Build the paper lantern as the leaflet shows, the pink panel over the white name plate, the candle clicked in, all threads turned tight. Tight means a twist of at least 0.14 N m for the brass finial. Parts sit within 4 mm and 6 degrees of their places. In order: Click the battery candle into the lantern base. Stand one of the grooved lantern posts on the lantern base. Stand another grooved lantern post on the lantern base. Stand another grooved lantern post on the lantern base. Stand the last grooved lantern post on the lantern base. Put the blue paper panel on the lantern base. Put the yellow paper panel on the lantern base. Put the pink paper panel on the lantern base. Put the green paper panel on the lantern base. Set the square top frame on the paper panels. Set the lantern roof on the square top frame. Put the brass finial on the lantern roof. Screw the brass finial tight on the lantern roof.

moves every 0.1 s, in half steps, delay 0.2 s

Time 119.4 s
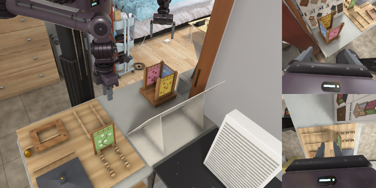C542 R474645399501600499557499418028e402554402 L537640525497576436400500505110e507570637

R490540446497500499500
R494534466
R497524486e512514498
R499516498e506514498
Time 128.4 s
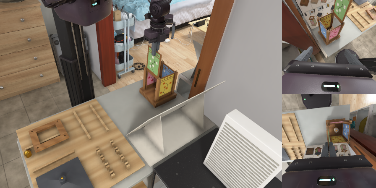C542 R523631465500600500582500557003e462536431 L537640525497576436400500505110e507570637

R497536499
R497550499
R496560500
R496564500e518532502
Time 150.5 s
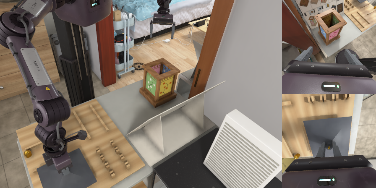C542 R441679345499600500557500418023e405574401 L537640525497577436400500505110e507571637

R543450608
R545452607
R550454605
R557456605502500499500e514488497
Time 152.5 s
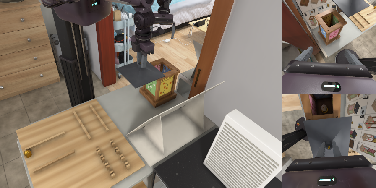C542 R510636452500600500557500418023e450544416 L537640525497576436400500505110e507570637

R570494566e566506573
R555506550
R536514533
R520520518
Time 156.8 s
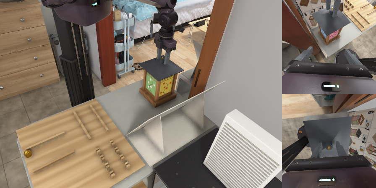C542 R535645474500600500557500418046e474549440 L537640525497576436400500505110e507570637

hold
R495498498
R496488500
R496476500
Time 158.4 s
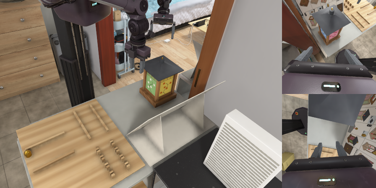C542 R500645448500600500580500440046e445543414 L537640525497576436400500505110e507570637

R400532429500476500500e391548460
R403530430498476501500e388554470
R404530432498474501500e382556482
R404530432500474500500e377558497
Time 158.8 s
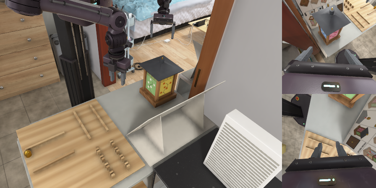C542 R479652433500600500590500456046e421550403 L537640525497576436400500505110e507570637

R404532432500476500500e374564511
R404532432500476500500e381562524
R404530432498474501500
R404530432498474501500e405538542
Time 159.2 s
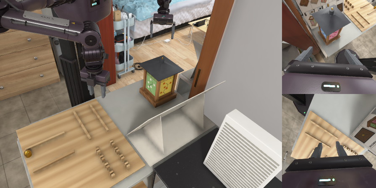C542 R458659417500600501597500474046e393564403 L537640525497576436400500505110e507570637

R404530434500476500500e419518546 Le505496496
R402530432498476501500
R404530432498474501500
R408530432498474501500
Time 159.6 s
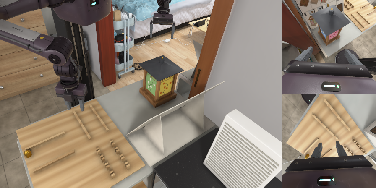C542 R436666402500600501600500493046e370573413 L537640525497577436400500505110e507570636

R404530434498476501500
R404530434500476500500e473500525
R406530433500474500500e483502517
R409530434497474499500e491500510
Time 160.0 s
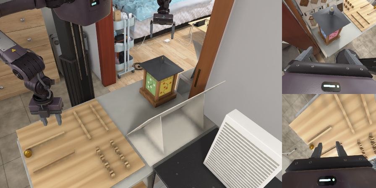C542 R415673386500600500599500512046e359573421 L537640525497576436400500505110e507570636

R419532443498478501500e503496497
R431536453500482500500e511498489
R451534465500486500500
R468528478498492501500
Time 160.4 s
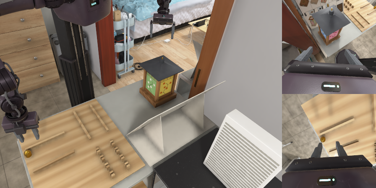C542 R396681372500600501596500529046e357573423 L536640525497577436400500505110e507570636

R484522491
R494514500
R500506504
hold
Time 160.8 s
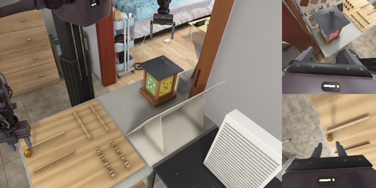C542 R390687368500600500594500534046e360573420 L537640525497577436400500505110e507571636

hold
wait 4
R501498504
R502498506
hold
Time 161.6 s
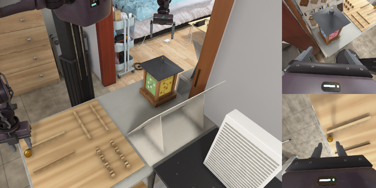C542 R390688368500600500594500534046e361573420 L537640525497577436400500505110e507571636

hold
R500506504e508494493
R500516504e516490485
R502530506e524494478
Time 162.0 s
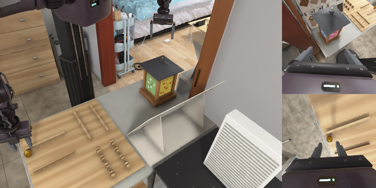C542 R390688368500600500594500534046e361573420 L537640525497577436400500505110e507571636

R502538506e529494476
R501540504e533498475
R501538504499498498460e532502477
R500528504499498498460e525502480
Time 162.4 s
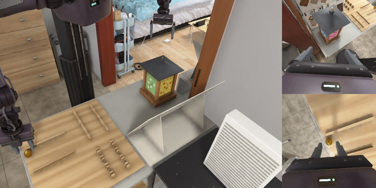C542 R391694369500600500594500534046e366571416 L537640525497577436400500505110e507570636

R498518505500500500460
R499508503
R501500502498500501467
hold
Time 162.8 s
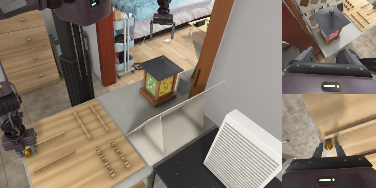C542 R391701370500600500594500535034e371572412 L537640525497577436400500505110e507570636

hold
hold
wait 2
R499488503
R501476504
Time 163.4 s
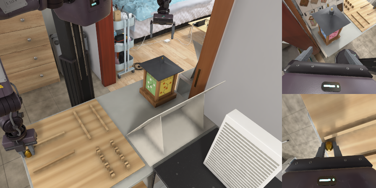C542 R391702370500600500594500535026e372572411 L537640525497577436400500505110e507570636

R513464512500494500500
R526456522500486500500
R546450536500476500500
R563446549502466499500
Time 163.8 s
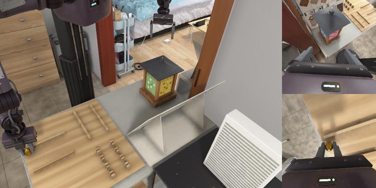C542 R392697370500600500593500536026e368571414 L537640525497577436400500505110e507570636

R578450558502458499500
R587456566500454500500
R591458570500452500500
R593458570500452500500
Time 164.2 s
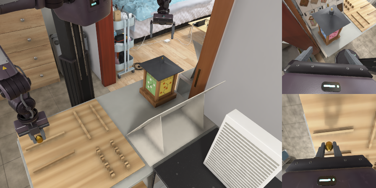C542 R406686380500600500581500558026e363568418 L537640525497577436400500505110e507570636

R593458570502452499500
R591458570502452499500
R590458569500452500500
R592458568500452500500
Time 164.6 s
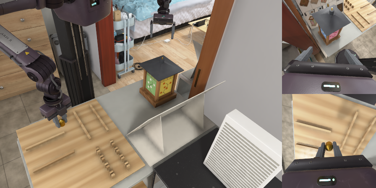C542 R427677395500600500554500584026e366568415 L537640525497577436400500505110e507570636

R593458570500452500500
R591458570500452500500
R590456569500452500500e599506463
R590456569503452501500
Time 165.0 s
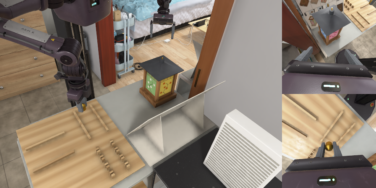C542 R447668410500600499519500598026e379571408 L537640525497577436400500505110e507570636

R592456568500452500500
R591460570500452500500e623476486 Le506500498
R591458570502452499500e628444499
R592456568502452499500e630428515
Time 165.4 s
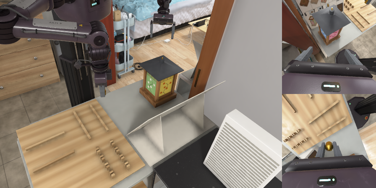C542 R468658425500600500482500598026e402572401 L537640525497577436400500505110e507570636

R590456569500452500500e628416533
R588456569500452500500e619412549
R590456569499452498500e604432555
R589458567501450497500e595460558
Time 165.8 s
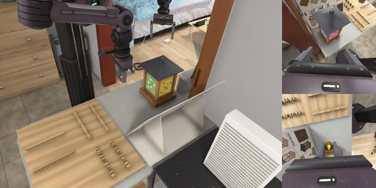C542 R489649440499600500447500585026e430557404 L537640525497577436400500505110e507570637

R589458567502450499500
R589458567502452499500
R587458566500454500500
R584462564499454498500
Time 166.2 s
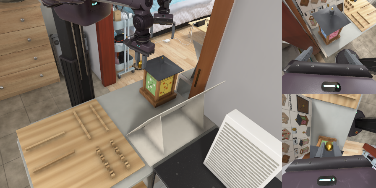C542 R509640456500600500419500559026e451545417 L537640525497576436400500505110e507570637

R572476556501460497500
R555490543501468497500
R536504527500480500500
R518514514500488500500
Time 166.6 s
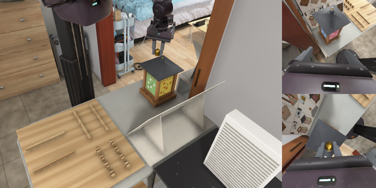C542 R527633468500600500405500531026e467541433 L537640525497576436400500505110e507570637

R507516506
R500514500
hold
R496502500
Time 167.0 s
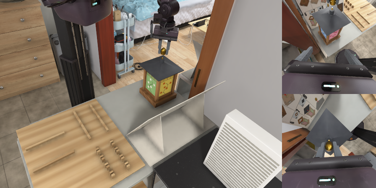C542 R535635474499600500402500517026e472543440 L537640525497576436400500505110e507570637

hold
hold
hold
hold
R494498496
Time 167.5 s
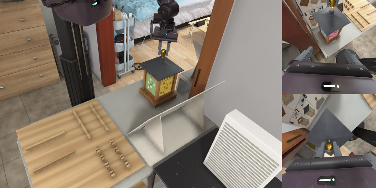C542 R535636474500600500402500518026e472543440 L537640525497576436400500505110e507570637

R493498494
hold
hold
hold
hold
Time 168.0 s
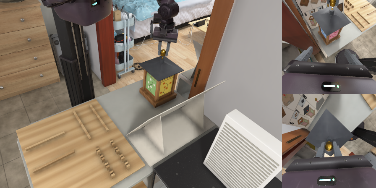C542 R534636473500600500402500518026e471543439 L537640525497576436400500505110e507570637

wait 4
R496500500
R496502500
R495506498
R497508497
R497508497
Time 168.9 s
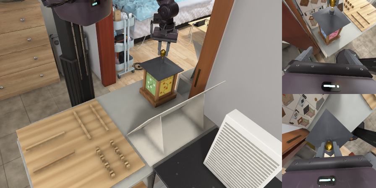C542 R534636473500600500402500518026e472544439 L537640525497576436400500505110e507570637

R497506499
R496506500
R496508500
R496508500
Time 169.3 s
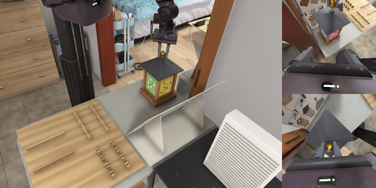C542 R534638473500600500402500518026e472545439 L537640525497576436400500505110e507570637

R497508499
R497506499
R496502500
hold
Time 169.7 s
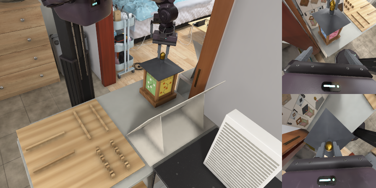C542 R534640473500600500402500518026e472546439 L537640525497576436400500505110e507570637

hold
R496502500500544500500
R496502500500590500500
R495502498500606500500e502508499
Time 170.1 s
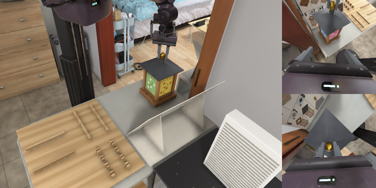C542 R534640473500600500402500518026e472546439 L537640525497576436400500505110e507570637

R496502500500608500500e501500504
R496502501500608500500e503504503
R496502500500608500500e504502505
R496502500500608500500e503504503
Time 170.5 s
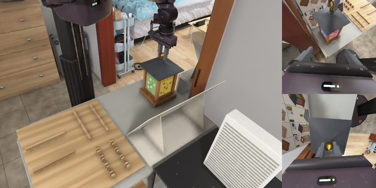C542 R534640473500600500439500579026e472548438 L537640525497576436400500505110e507570637

R496502500500608500500e503504503
R497502499500606500500e504504505
R497502499500606500500e505502507
R496502500500608500500e505510502
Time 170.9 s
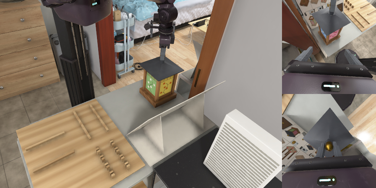C542 R534640474500600500517500599026e472548438 L537640525497576436400500505110e507570637

R496502500500608500500e503504503
R497502499500608500500e505500507
R497502499500608500500e507506506
R497502499500606500500e505504507
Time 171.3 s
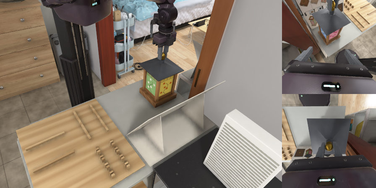C542 R534641474500600500583500555026e472548438 L537640525497576436400500505110e507570637

R497502497500606500500e504504505
R497502497500608500500e504504505
R497502497500608500500e505502507
R497502497500608500500e506508504
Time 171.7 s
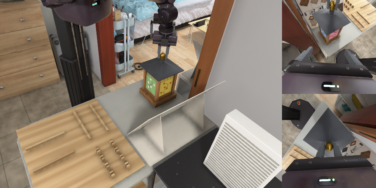C542 R534641474500600500597500478026e472548438 L537640525497576436400500505110e507571637

R497502497500608500500e505500507
R497502497500606500500
R495502498500606500500e503506503
R495502498500608500500
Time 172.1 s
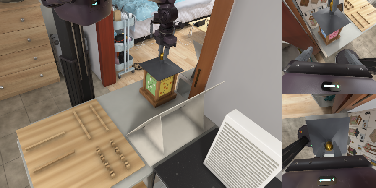C542 R535641474500600500550500413026e473548438 L537640525497576436400500505110e507570637

R495502498500600500512e506518498
R495502498500562500500
hold
hold
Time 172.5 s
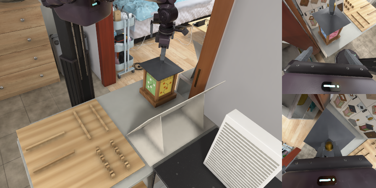C542 R534641473500600500473500404026e473550437 L537640525497576436400500505110e507570637

hold
R497500499
R497498499500492500500
R496498500500454500500
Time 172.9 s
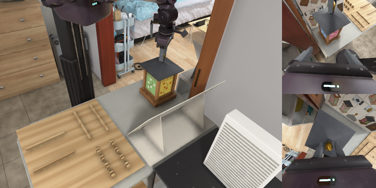C542 R534641473500600499464500407038e473551437 L537640525497576436400500505110e507570637

R494498500502410499500e500478513
R496498500500392500500
R496498500500390500500
R496498500500388500500e501474519
